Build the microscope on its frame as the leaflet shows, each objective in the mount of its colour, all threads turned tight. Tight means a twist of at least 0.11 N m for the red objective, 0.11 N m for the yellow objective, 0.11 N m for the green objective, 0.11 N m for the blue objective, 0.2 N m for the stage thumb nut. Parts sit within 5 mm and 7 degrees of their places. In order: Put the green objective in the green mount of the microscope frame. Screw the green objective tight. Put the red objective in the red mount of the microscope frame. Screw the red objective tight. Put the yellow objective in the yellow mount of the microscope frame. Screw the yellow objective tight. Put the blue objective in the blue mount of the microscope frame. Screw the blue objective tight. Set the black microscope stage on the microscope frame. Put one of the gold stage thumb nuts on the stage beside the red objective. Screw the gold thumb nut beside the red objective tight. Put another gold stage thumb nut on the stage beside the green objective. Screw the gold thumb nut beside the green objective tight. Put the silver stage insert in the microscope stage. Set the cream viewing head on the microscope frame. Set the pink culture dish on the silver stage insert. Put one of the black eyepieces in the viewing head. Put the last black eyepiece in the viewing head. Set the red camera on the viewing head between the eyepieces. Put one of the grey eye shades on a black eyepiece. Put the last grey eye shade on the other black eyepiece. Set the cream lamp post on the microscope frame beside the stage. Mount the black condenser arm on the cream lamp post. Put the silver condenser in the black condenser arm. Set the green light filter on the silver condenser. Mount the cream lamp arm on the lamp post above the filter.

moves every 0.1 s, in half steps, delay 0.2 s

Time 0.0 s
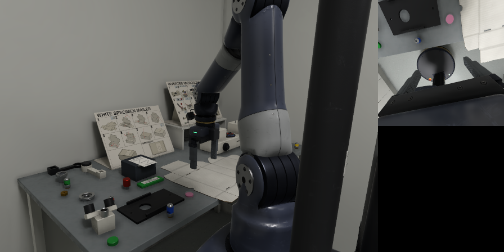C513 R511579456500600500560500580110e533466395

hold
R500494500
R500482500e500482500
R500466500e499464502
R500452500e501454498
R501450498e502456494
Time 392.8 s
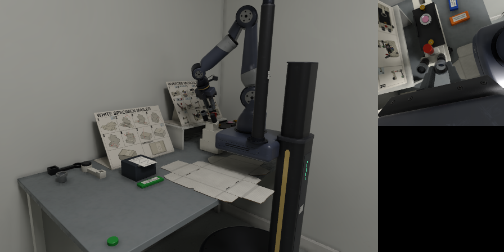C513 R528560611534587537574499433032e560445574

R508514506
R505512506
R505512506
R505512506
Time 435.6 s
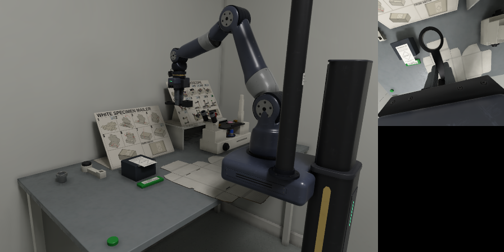C513 R485547570500600500563500578017e540457515

R503500503 B518472501
B524461501
B527453500
B529450500
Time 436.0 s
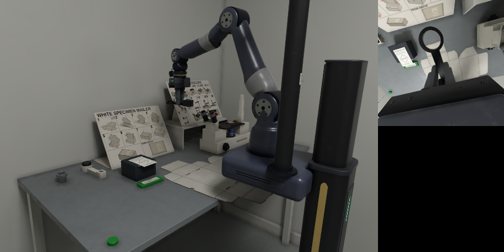C513 R486547582500600500563500578017e542456527

B530451501
B528454501
B523462500
B516472500
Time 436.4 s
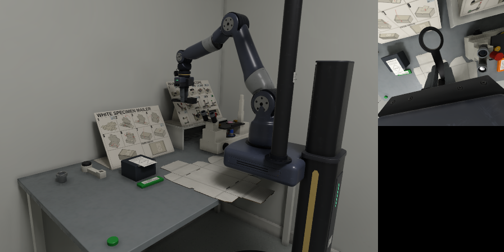C513 R491548607500600500563500578017e546457551

B509485500
hold
hold
hold
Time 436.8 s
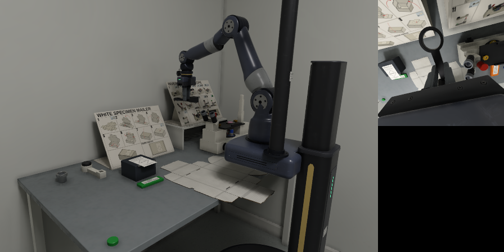C513 R493548615500600500563500578017e548456560

hold
hold
hold
hold
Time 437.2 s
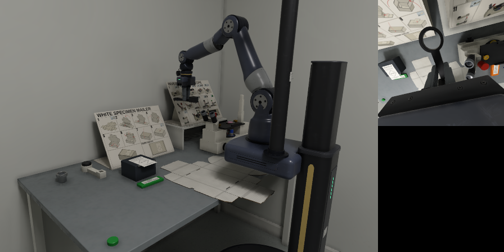C513 R492548615500600500563500578017e548457560

R516494512500492500500
R534490526500482500500
R551486540500472500500
R558484547500466500500
R562482552500464500500
